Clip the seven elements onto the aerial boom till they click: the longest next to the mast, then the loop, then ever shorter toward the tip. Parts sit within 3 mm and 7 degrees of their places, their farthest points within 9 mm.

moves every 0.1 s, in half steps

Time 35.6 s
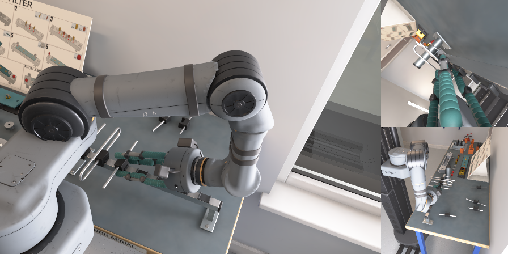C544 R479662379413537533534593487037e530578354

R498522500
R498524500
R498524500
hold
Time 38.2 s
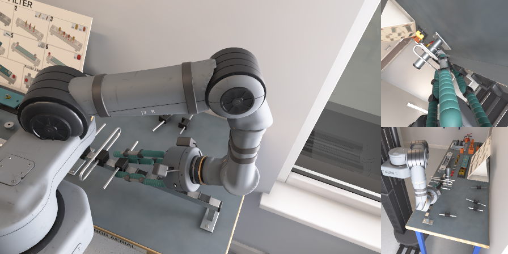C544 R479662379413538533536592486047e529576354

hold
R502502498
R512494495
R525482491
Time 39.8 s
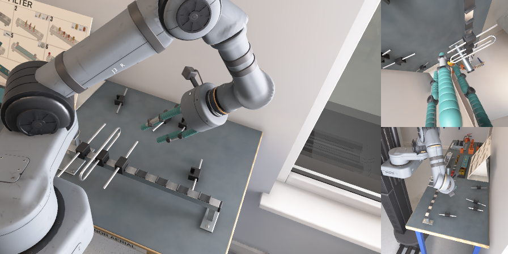C544 R497649400435571526478515404050e507552369

R511514545449556497500
R509514545451558497500
R509514545455558496500
R509514545457560494500
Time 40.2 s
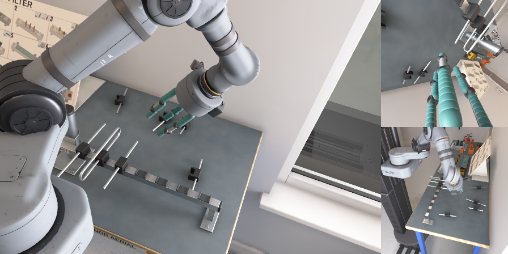C544 R499653411448583522435479426050e499551376

R508516543457562494500e454502527
R507516546461564494500
R506518544463566492500
R506518544465568491500
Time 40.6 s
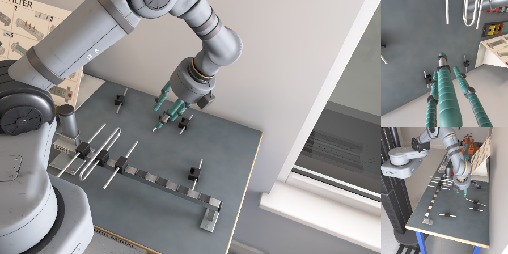C544 R501657421462591517409467474050e491552383

R506520544469568491500
R504520544471568491500
R505522550475570488500
R506526556477568488500
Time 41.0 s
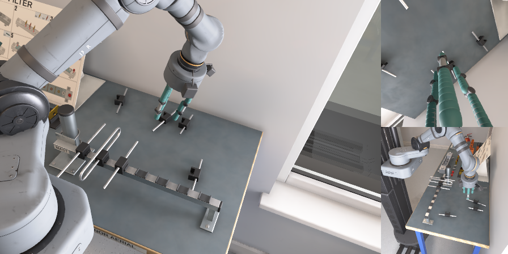C544 R502661431477597512408474530050e484554390

R506532562483556490500
R507538566489542493500
R506534556496524496500
R504528542
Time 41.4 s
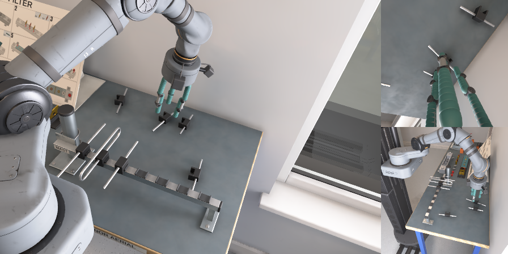C544 R503669444484598509418481554050e482562400

R502516522502502498500
R501506506
R500500500
hold
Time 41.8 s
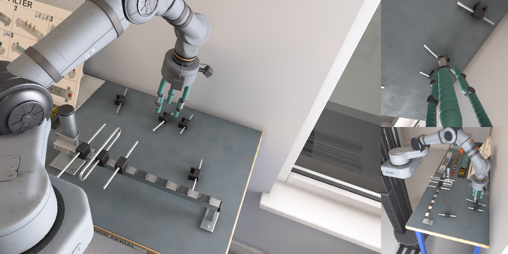C544 R503670446485598510418482555050e482565402

hold
hold
R500516500
R500532502500498500500
R500538502
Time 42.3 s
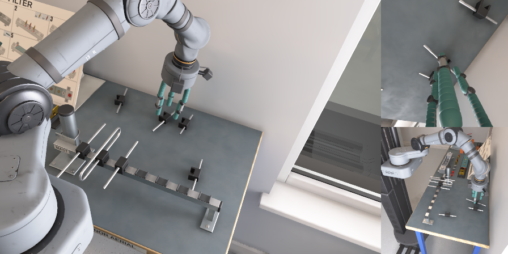C544 R503674446485598510418482554050e483567402

R502538500
R500530500
R500518500
hold
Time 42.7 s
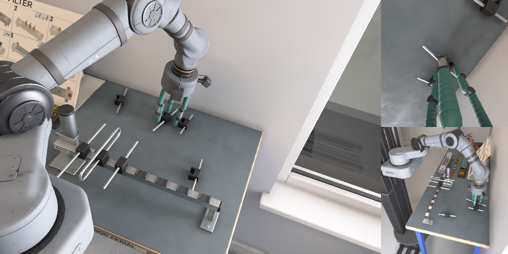C544 R504681446485598510418482554050e484571404

R500502500
hold
hold
R500502500500500500460
R500502500500500500460
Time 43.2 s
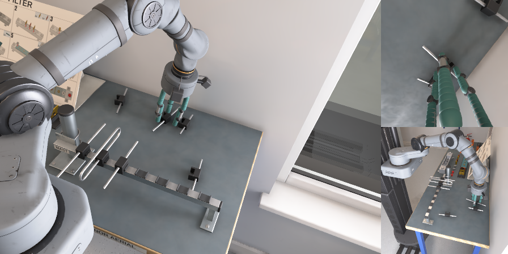C544 R503681446485598510418482554050e484572404

R500502500500500500460
R500500500500500500460
R500500500500500500461
R500498498
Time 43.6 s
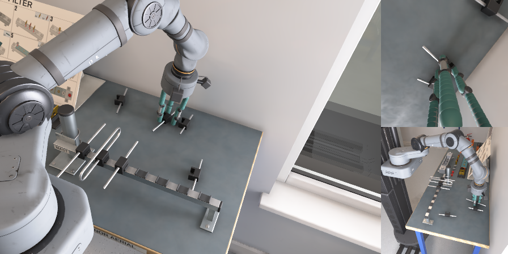C544 R503681446485598510418482554038e484572404

R499484492
R498468482502494502500
R496462460507472505500
R492464441513452509500
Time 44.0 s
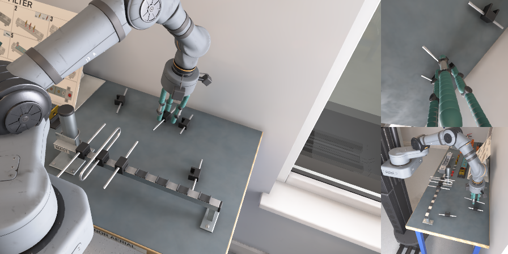C544 R503676441482598511413479545037e484566400

R492470441517440510500
R491478451521434512500e529484465
R492484459525432512500e531498469
R494484462527432509500
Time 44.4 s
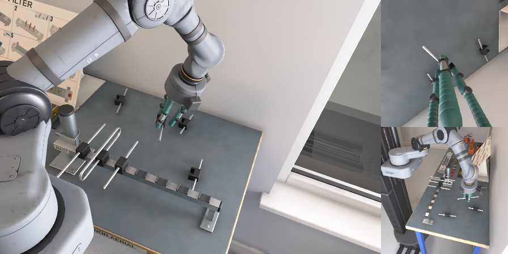C544 R501671431471594515405470503037e490561391

R494484460531434509500
R494486460533436509500
R496486462537436506500
R494486462539436506500
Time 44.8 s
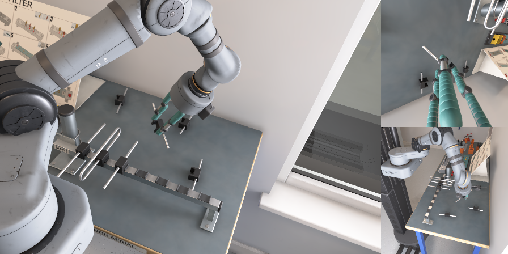C544 R500667422455587520422473444037e497561385

R492484461541440506500
R492486461543440506500
R494486460545442504500
R494486460547444503500
